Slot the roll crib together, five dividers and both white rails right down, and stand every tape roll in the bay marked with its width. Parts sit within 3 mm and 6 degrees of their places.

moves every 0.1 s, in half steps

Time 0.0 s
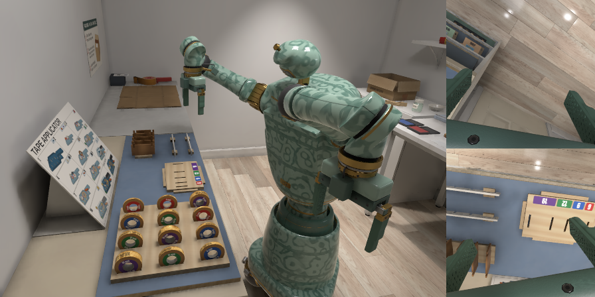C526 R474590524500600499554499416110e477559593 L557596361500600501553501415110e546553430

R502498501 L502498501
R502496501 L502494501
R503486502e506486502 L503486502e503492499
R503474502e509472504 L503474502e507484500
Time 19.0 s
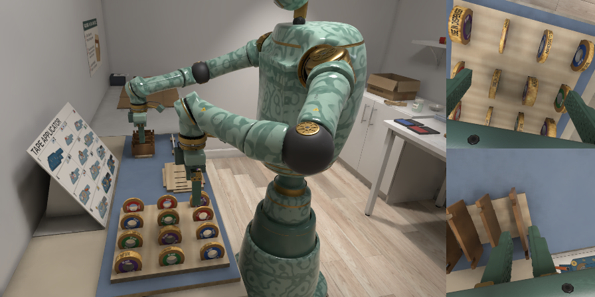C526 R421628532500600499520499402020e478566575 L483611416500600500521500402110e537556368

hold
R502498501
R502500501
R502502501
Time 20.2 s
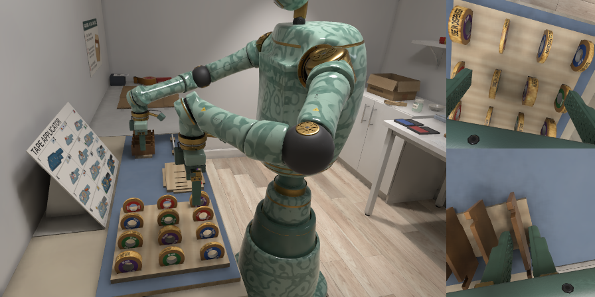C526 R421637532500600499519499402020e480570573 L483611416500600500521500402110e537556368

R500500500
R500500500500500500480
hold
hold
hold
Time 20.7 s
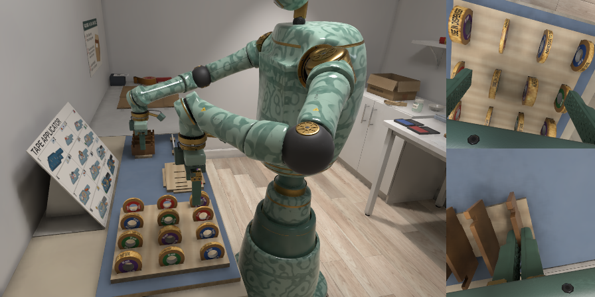C526 R421637532500600499519499402004e480570573 L483611416500600500521500402110e537556368

hold
hold
R500472500
R505446496
R523444474
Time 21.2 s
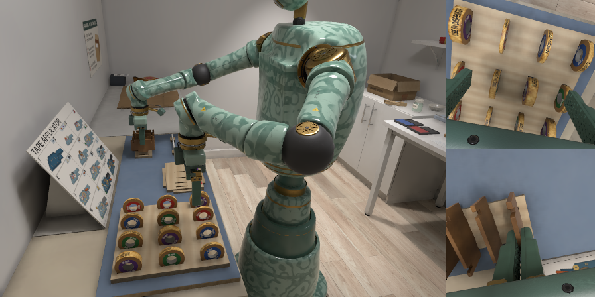C526 R421630531499600499519499402004e479568575 L483611416500600500521500402110e537556368

R544462448
R557480425
R564494415
R568500413
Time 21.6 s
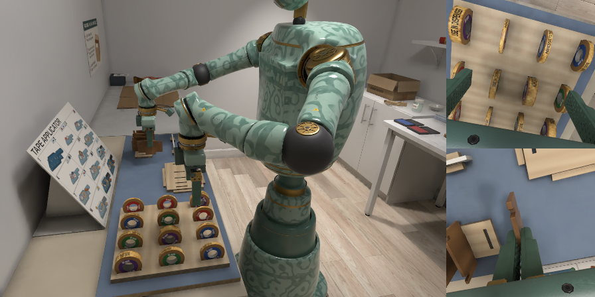C526 R434627515499600499519500402004e479567573 L483611416500600500521500402110e537556368

R568500416
R568498413
R568498413
R568500413
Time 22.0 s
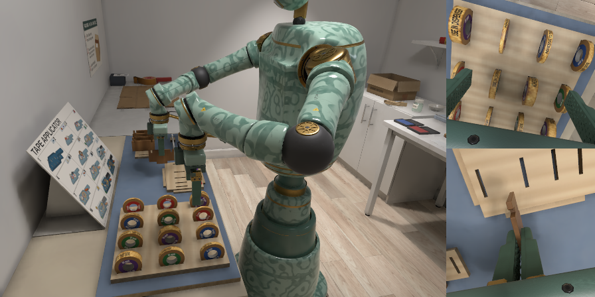C526 R448627497500600500519500402004e478569564 L483611416500600500521500402110e537556368

R566500415500500500500
R568498413
R566498415
R558504426
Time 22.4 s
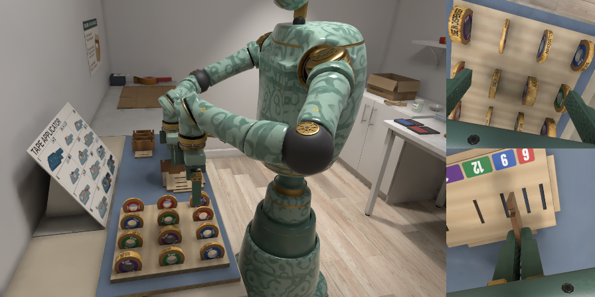C526 R462627478500600500519500402004e478569551 L483611416500600500521500402110e537556368

R548510441
R531518463
R514524483
R503516495
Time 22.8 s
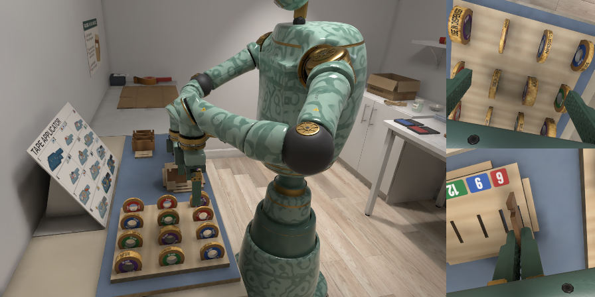C526 R468631471500600500519500402004e480572543 L483611416500600500521500402110e537556368

hold
hold
hold
R502504504
R504510505500498500500
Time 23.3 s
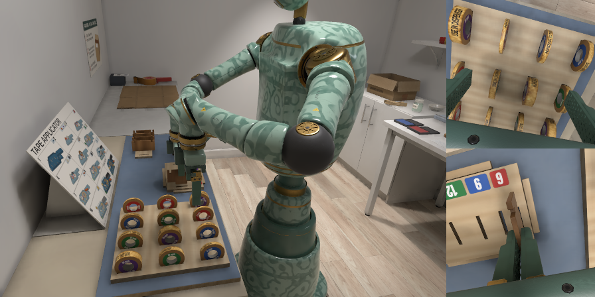C526 R468631471500600500519500402004e480572543 L483611416500600500521500402110e537556368

R504516505
R502516504
R500510500
R501504496
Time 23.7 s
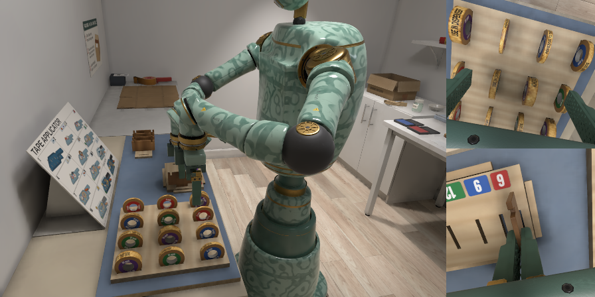C526 R468634472500600500520500402004e481574543 L483611416500600500521500402110e537556368

R502502494
R502502494
R501504498
R501504503
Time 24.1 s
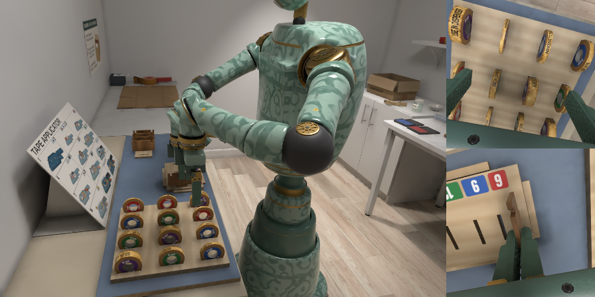C526 R468635471500600500520500402004e481574542 L483611416500600500521500402110e537556368

R502510504
R501514503
R501514503
R501512503500500500500
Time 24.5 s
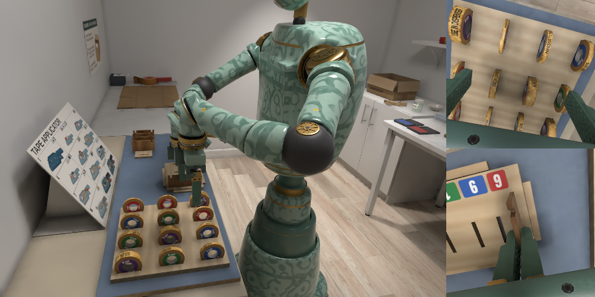C526 R468637471500600499520499402004e482575543 L483611416500600500521500402110e537556368

hold
hold
R502504501
R502500501500500500510
R502498501500500500509
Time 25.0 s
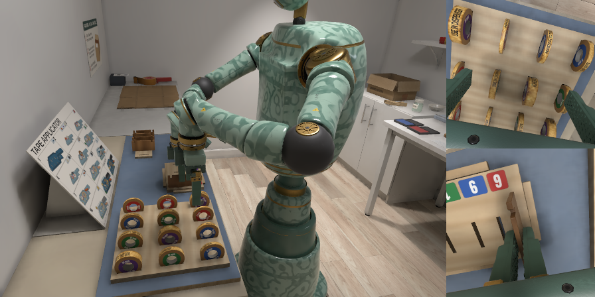C526 R468637472500600499520499402014e482575543 L483611416500600500521500402110e537556368

hold
hold
R500494500
R500472500
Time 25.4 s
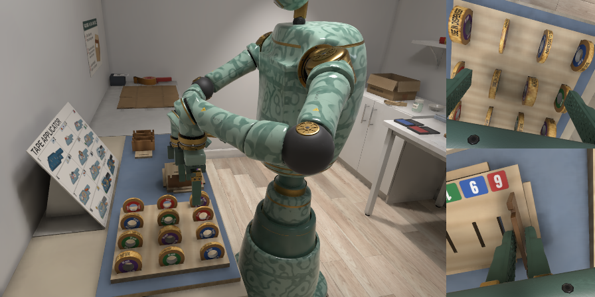C526 R468636472500600499520499402013e482575543 L483611416500600500521500402110e537556368

R495450507500500500507
R477454533
R456472564
R442490584
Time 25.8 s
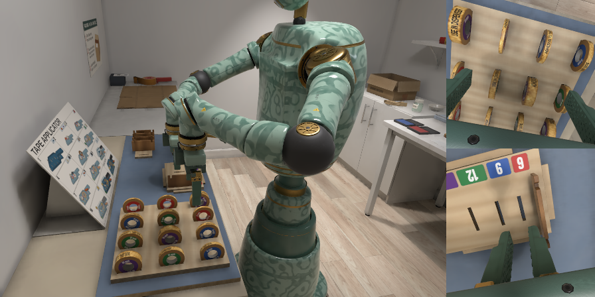C526 R461628481500600499520499402020e478570550 L483611416500600500521500402110e537556368

R437498590
R437500590
R437502590503500499500e504500561
R437502590
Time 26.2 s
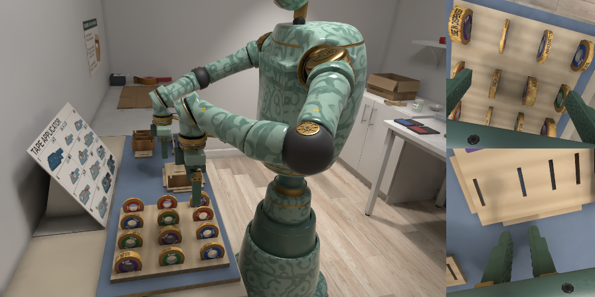C526 R448628500500600500520499402020e478569565 L483611416500600500521500402110e537556368

R439502592
R436502592
R436502592
R436502592
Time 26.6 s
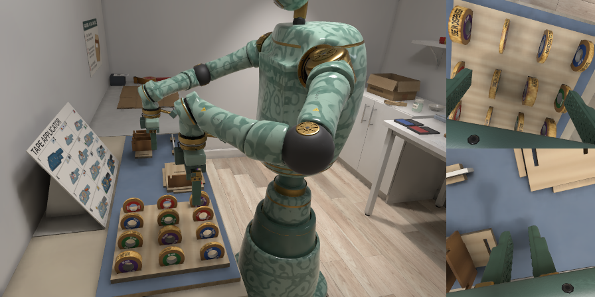C526 R434628520500600500520500402020e479568575 L483611416500600500521500402110e537556368

R437500590
R438500589
R442500584
R456500564
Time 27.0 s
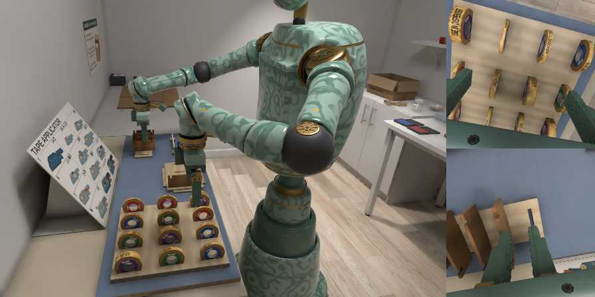C526 R421629538500600499520499402020e480566580 L483611416500600500521500402110e537556368

R472500541
R486498520
hold
hold
hold
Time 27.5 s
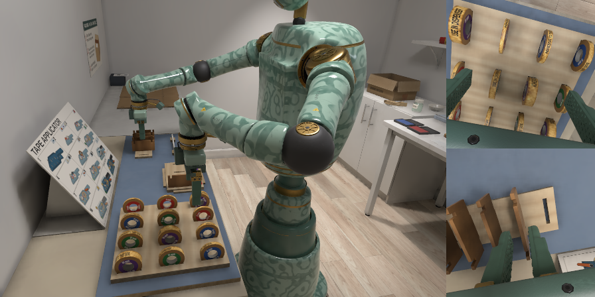C526 R419629542500600500520500402020e480565580 L483611416500600500521500402110e537556368

R501520498
R503540499
R503542499500502500500
R500530500
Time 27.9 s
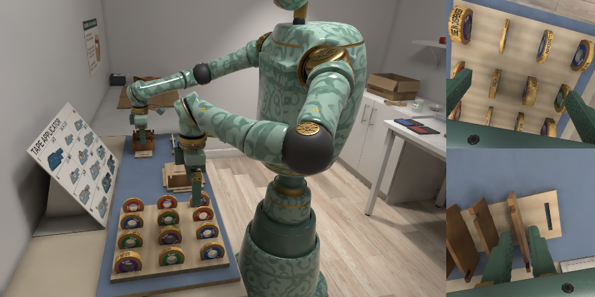C526 R419635542500600500519500402020e480568578 L483611416500600500521500402110e537556368

R500514500
hold
hold
R502500501500500500480
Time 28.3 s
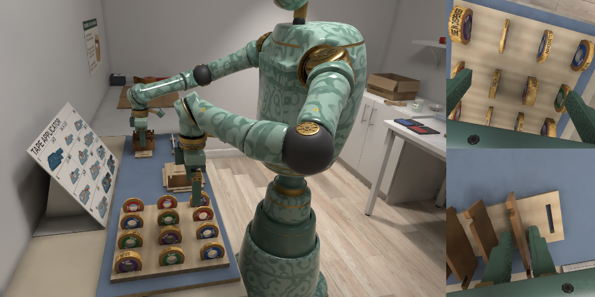C526 R419637542500600500519500402020e481569578 L483611416500600500521500402110e537556368

hold
hold
hold
hold
hold
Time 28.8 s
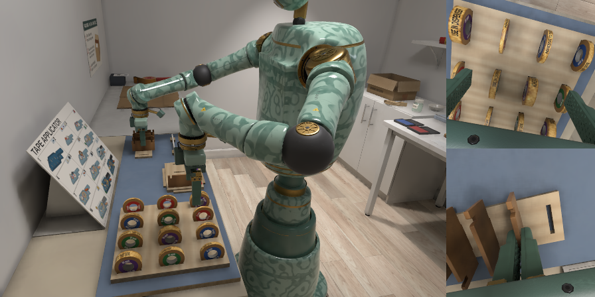C526 R419637542500600500519500402004e481569578 L483611416500600500521500402110e537556368

R500472500
R503448495
R520446475
R539462451
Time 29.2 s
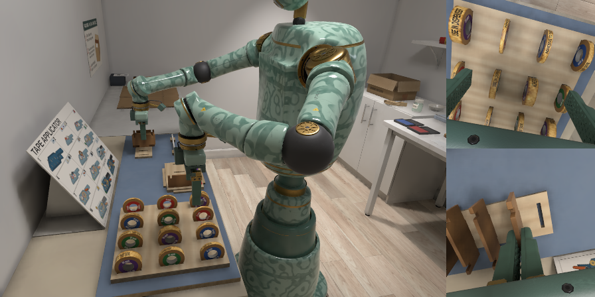C526 R421628538499600500519500402004e480566580 L483611416500600500521500402110e537556368

R553480430
R560492420
R564498415
R564500415
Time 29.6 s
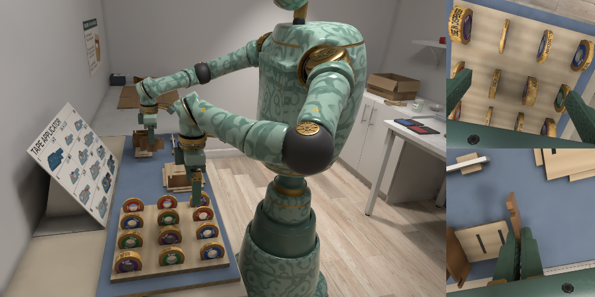C526 R434627521500600500519500402004e480567578 L483611416500600500521500402110e537556368

R563500417
R563498417
R563498417
R563498417
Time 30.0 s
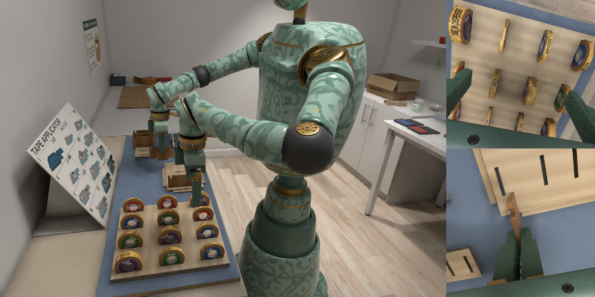C526 R446627506500600500519500402004e478569570 L483611416500600500521500402110e537556368

R563500417
R563500417
R561498418
R559500422
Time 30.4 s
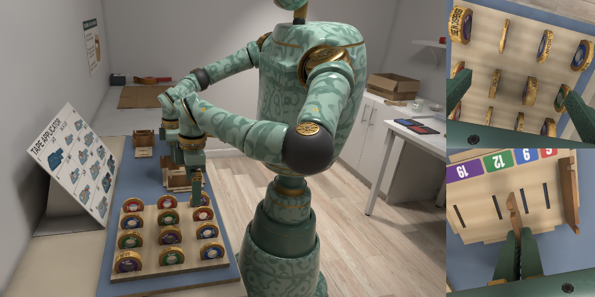C526 R461627485500600500519500402004e478569557 L483611416500600500521500402110e537556368

R548510438
R533520460
R518526481
R507526493497500501500
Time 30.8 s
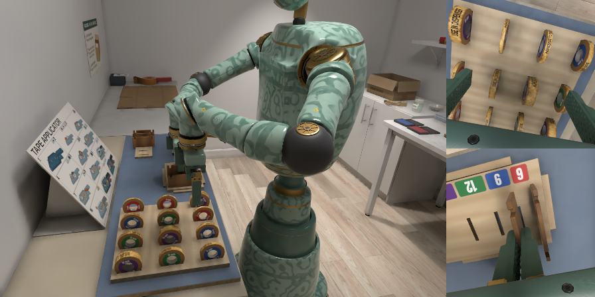C526 R466631478500600500519500402004e479572549 L483611416500600500521500402110e537556368

R501516498
hold
hold
hold
R501506503500498500500
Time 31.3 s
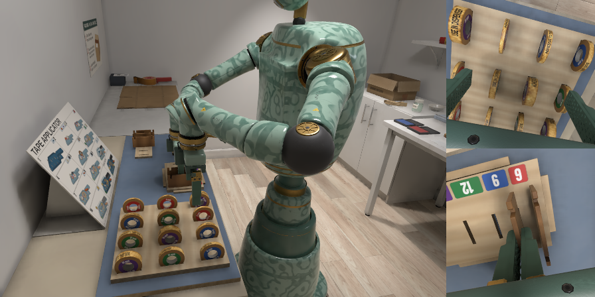C526 R466633478500600499519499402004e480573549 L483611416500600500521500402110e537556368

R502514504
R502510501
R501502498
R501500496
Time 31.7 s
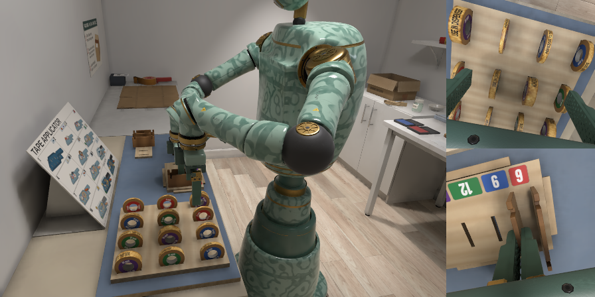C526 R467635478500600499520499402004e480574549 L483611416500600500521500402110e537556368

R502500494
R501502498
R502504501
R502510501
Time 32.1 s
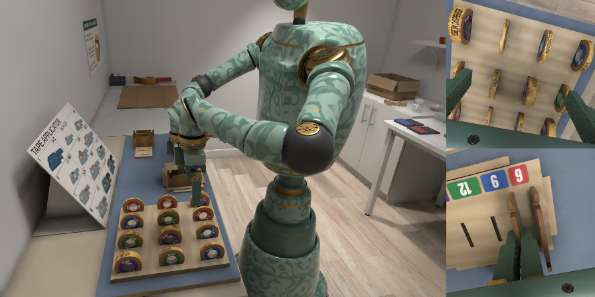C526 R467635478500600499520499402004e481574549 L483611416500600500521500402110e537556368

R502514501
R502514501
R502512501
hold
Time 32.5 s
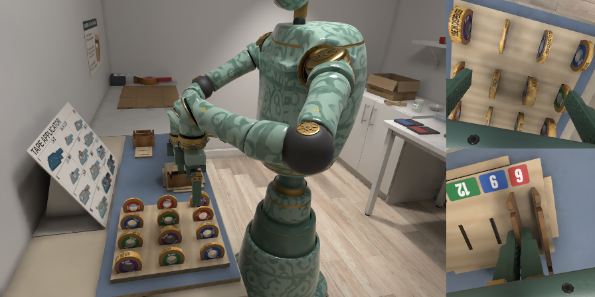C526 R466637478500600499520499402004e481575549 L483611416500600500521500402110e537556368

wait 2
R502504501
R502500501500500500510
R502500501500500500509
R500498500
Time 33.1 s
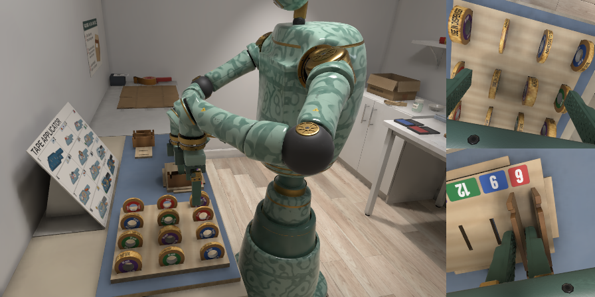C526 R467637478500600499520499402013e481575549 L483611416500600500521500402110e537556368

hold
R500494500
R500474500
R497454505500500500507
